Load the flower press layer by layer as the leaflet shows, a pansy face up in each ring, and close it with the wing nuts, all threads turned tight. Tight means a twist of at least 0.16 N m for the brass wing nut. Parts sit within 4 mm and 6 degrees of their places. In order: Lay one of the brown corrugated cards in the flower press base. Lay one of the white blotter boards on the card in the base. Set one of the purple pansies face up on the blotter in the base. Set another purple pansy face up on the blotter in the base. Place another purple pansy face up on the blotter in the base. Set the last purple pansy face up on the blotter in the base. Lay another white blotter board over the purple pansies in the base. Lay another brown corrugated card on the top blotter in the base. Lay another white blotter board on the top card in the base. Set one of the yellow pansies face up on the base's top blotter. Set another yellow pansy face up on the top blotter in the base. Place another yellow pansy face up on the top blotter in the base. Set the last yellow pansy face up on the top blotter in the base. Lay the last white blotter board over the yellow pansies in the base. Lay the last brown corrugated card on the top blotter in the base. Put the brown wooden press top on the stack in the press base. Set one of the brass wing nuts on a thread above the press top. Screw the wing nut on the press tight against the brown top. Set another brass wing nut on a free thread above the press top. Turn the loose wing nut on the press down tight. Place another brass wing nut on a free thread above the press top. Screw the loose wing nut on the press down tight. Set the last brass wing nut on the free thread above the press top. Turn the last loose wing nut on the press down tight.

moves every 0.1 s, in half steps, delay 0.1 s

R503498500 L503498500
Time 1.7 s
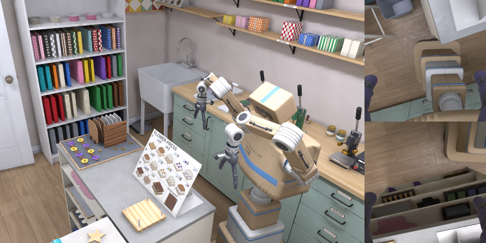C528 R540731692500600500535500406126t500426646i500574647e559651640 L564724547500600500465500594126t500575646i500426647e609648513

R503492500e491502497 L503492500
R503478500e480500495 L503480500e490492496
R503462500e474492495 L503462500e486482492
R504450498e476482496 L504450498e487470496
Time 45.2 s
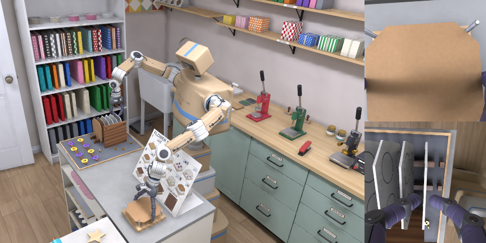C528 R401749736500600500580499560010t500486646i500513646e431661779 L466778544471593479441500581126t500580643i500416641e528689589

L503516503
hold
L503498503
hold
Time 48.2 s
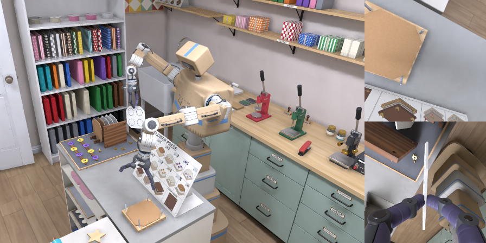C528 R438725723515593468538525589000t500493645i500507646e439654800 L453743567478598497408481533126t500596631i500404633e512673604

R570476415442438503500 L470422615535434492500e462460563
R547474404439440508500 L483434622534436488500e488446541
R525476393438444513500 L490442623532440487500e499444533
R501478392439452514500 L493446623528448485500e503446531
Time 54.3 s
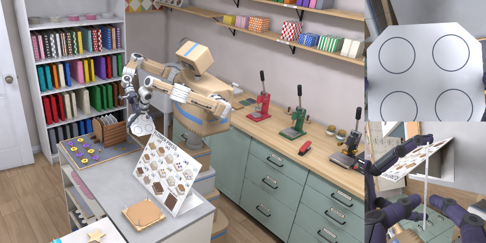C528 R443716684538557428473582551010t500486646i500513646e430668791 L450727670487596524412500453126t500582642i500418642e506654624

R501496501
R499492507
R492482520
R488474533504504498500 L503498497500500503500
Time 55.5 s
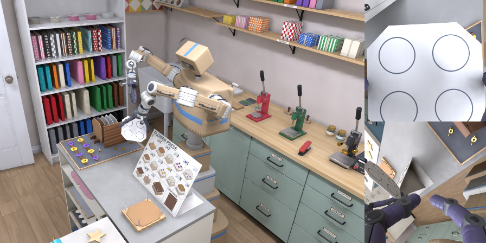C528 R433708712512578438531556577012t500486646i500514646e440660809 L441725648461591516409465477126t500582642i500418642e515654611

R482492580531580485500e524468512 L488480405471522539500e554500449
R480492578528582488500e521472507 L494480405470522537500e555506448
R480492578522584491500e521472504 L501478404467520537500t500495503i500506503
R480494575520586494500e526464502 L507480407464518535500
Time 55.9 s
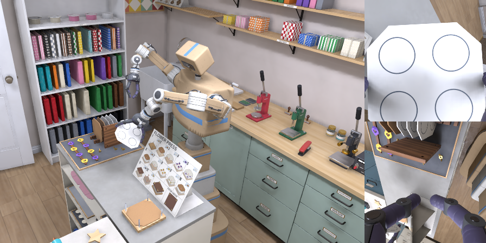C528 R428708730489589455576537554012t500486646i500514646e446655814 L437721628439579506421439502126t500582642i500418642e526654600

R480494575514586500500e527462501 L512490412467514526500
R482492577511584503500e531460499 L515504415468512516500
R483492570506576506500e525466497 L514526419473512502500
R484494560504566507500e518472493 L511544422477510492500
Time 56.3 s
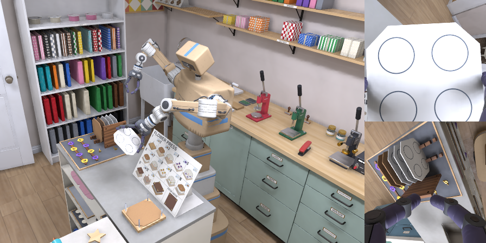C528 R423707746469592475594533504012t500486646i500514646e452649816 L439720609427568496433430526126t500581643i500417642e538657591

R488496541503546506500e510480490 L508552428481510485500
R495498526503528503500e505486491 L511558428481510479500
R500496511501512501500 L517558428483510478500e483524498
R502496504501504501500 L523556430484510476500e484530496
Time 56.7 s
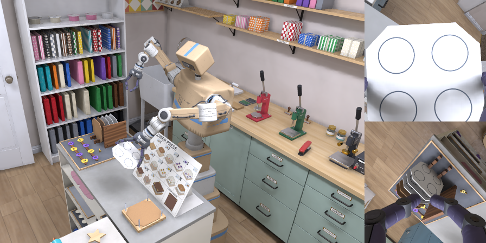C528 R420706754460591487590536476012t500486646i500514646e456645816 L441734591437577491428446542126t500581643i500417642e538663588

L527556429484512476500
L530554429485514478500
L534550427484514479500e484526499
L538548426483514478500e484530499
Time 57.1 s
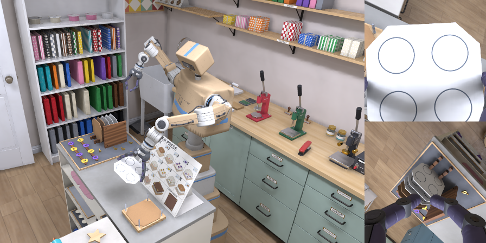C528 R420706754460591487590537476012t500486646i500514646e456645815 L446745577448585488425461553126t500581643i500417642e536667588

L542544424483516478500e484532499
L544540426485518478500e482528502
L548536424485520478500e482532502
L548532424484522479500e479528505
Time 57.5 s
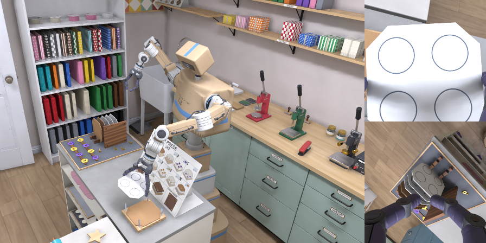C528 R420706754460591487590537476012t500486646i500514646e456645815 L454755561460590484428480566126t500581643i500417642e533673587

L549530428485520481500e482528505
L545526438487520482500e480524506
R503498503 L536526454488516486500e480526506
L525524468493510490500
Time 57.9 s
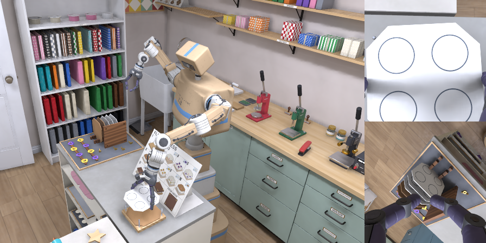C528 R420706754460591487590537476012t500486646i500514646e456645815 L464762546470594481437496578126t500581643i500417642e531678588

L514520486496504496500
L506514497
hold
L503498503
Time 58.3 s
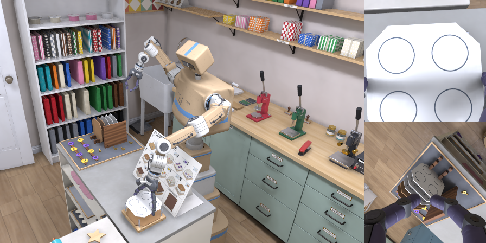C528 R420706754460591487590537476012t500486646i500514646e455644815 L466766543472594479440500580126t500581643i500417642e529682589

hold
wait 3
L502496504
L500494506t500496501i500508503
hold
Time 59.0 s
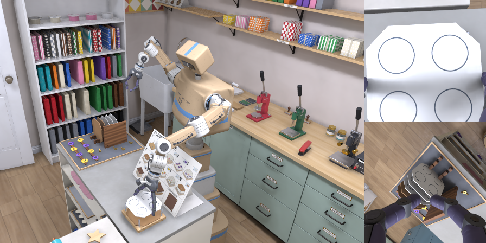C528 R420706754460591487590537476012t500486646i500514646e455644815 L466766543472594479440500580126t500581643i500417642e529682588

hold
hold
hold
L503498503
L503500503
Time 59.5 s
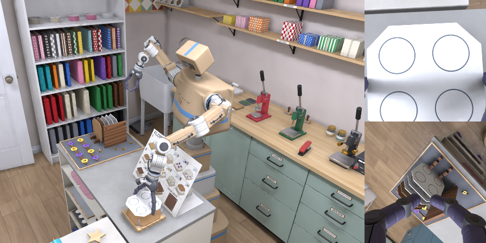C528 R420706754460591487590537476012t500486646i500514646e455644815 L466766543472594479440500580126t500582642i500418642e529682588

L503504503499500501500
L501510501497500503500
L504522501497500503500
L504532501
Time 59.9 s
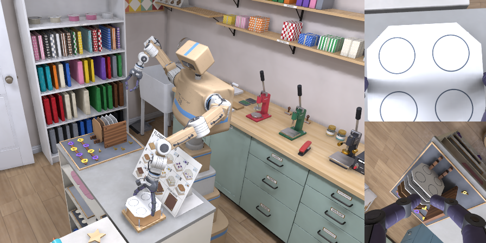C528 R420706754460591487590537476012t500486646i500514646e455644815 L466769543471593478440500580126t500582642i500418642e530684588

L503538503
L503540503
L503534503
L503526503
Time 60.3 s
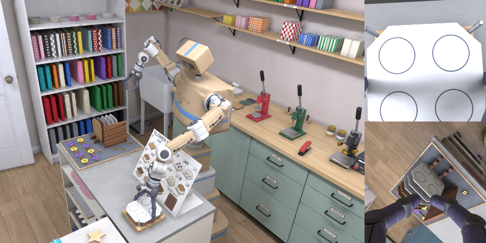C528 R420706754460591487590537476012t500486646i500514646e455644815 L466777543471593478440500580126t500582642i500418642e529688589

L503516503
L501504501
hold
hold
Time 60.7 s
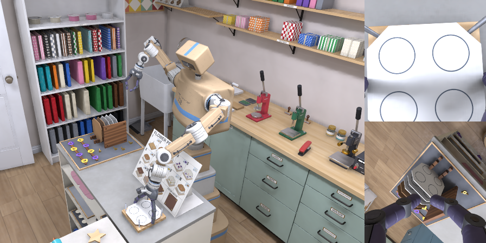C528 R420706754460591487590537476012t500486646i500514646e455644815 L466780543471593478440500580126t500582642i500418642e528691589

hold
Lt500497501i500503501
Lt500501500i500500501
Lt500502499i500498499
Lt500504497i500496497
Lt500511491i500489492
Lt500512491i500488492
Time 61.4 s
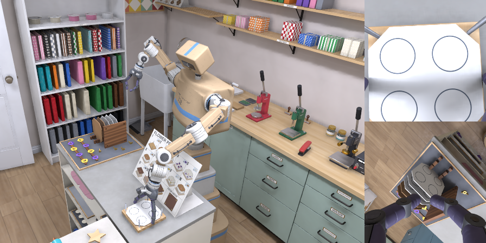C528 R420706754460591487590537476012t500486646i500514646e455644815 L466780543471593478440500580126t500584640i500416641e528691589

L503498503
Lt500504497
hold
hold
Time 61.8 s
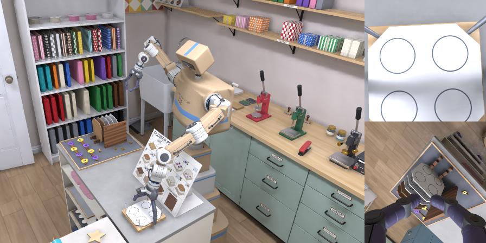C528 R420706754460591487590537476012t500486646i500514646e455644815 L466781543471593478440500580126t500596631i500404633e528691589

hold
L503494503
L504482501
L504468501
L503454503
L503444503
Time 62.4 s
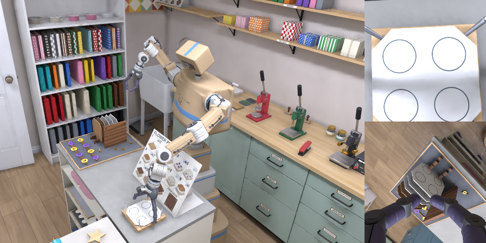C528 R420706754460591487590537476012t500486646i500514646e455644815 L466776543471593478440500580126t500596631i500404633e529687588

L501446501
L503458503
L503476503
hold
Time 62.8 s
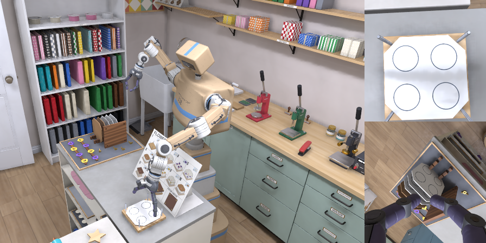C528 R420706754460591487590537476012t500486646i500514646e455644815 L466768543471593478440500580126t500596631i500404633e531683588

hold
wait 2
L503496503t500497503i500503502
Lt500491508i500510507
Lt500484512i500517511
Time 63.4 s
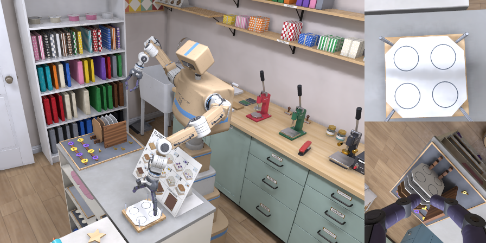C528 R420706754460591487590537476012t500486646i500514646e455644815 L466767543471593478440500580126t500595632i500405633e530682588

Lt500482512i500519512
hold
hold
hold
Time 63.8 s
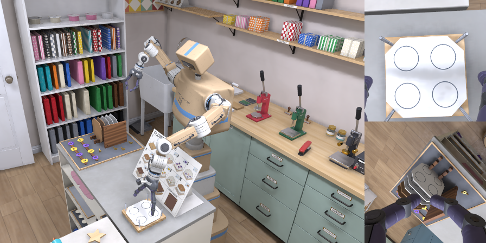C528 R420706754460591487590537476012t500486646i500514646e455644815 L466767543471593478440500580126t500577645i500423645e530682588

hold
L510490504500492500500t500494500i500506500
L520482508497482500500t500488500i500512500
L537470516497464500500i500511500
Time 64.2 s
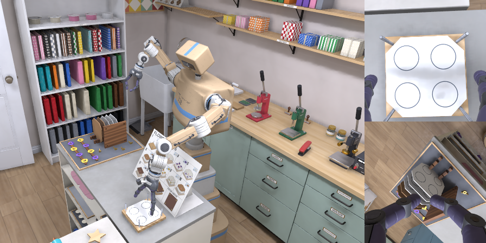C528 R420706754460591487590537476012t500486646i500514646e455644815 L466766543471593477438500578126t500573647i500427647e531682587

L553458523497448500500t500491499i500510499
L564446528494434500500t500494499i500511499
L573440531490424502500t500494500i500511500
L567444528489428503500t500494500i500512500
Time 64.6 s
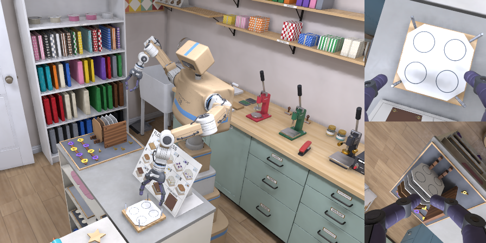C528 R421706754460591487590537476012t500486646i500514646e455644815 L476758547481592466415502552101t500560646i500442647e539675584

L558450523490438504500t500493500i500513497e497470509
L543466516493456502500t500493500i500512494e492472511
L529478511496472502500t500492500i500513487e486476512
L513488507497486500500t500492499i500505493
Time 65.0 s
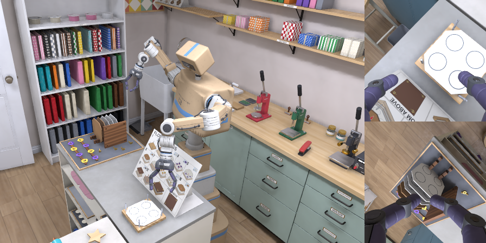C528 R420706754460591487590537476012t500486646i500514646e456645815 L489749551495589454401500511077t500552646i500458644e542669585

L507494504t500492496i500504493
Lt500492492i500503495
Lt500491489
Lt500495493
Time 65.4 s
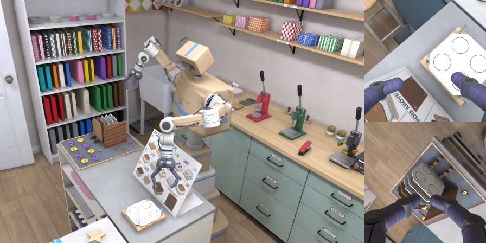C528 R420706754460591487590537476012t500486646i500514646e456644815 L490747552497588453400500505059t500541642i500466634e541667586

Lt500497496
L501498501t500499498
Lt500498497
Lt500497499i500502499 B500500496
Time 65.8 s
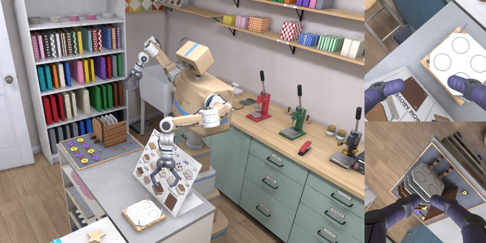C528 R420706754460591487590537476012t500486646i500514646e456644815 L490747552498588453400500505051t500536634i500468631e541667586

Lt500498501i500505498 B498498485
Lt500499499i500499500 B496496470
Lt500500498 B495495455
Lt500500497i500497501 B493494442
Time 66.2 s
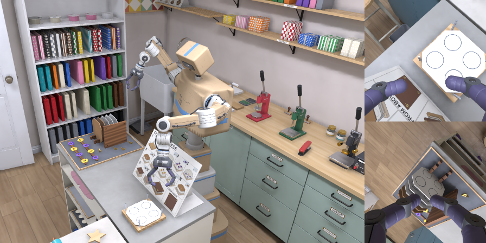C528 R423706760459591489589537472012t500486646i500514646e460644820 L483748554496588453400500510046t500533634i500470630e536667587

B492492434
B492492430
B491492426
B492492432
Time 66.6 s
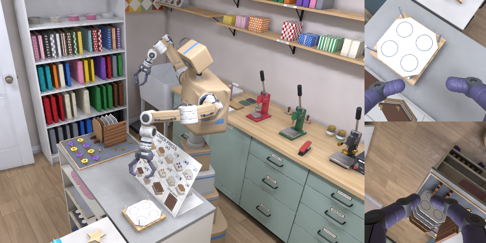C528 R436706788458591498581537454012t500486646i500514646e490645840 L452747575486588455405500531048t500533631i500468631e507667596

B493493438
B494494449
B495495462
B497497478
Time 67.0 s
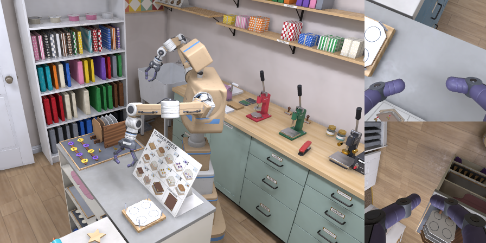C528 R451706808458591505572537441012t500486646i500514646e510645850 L431747595478588458411500546048t500533631i500468631e490667606

B499499489
B501500486
B502500473
B503499457
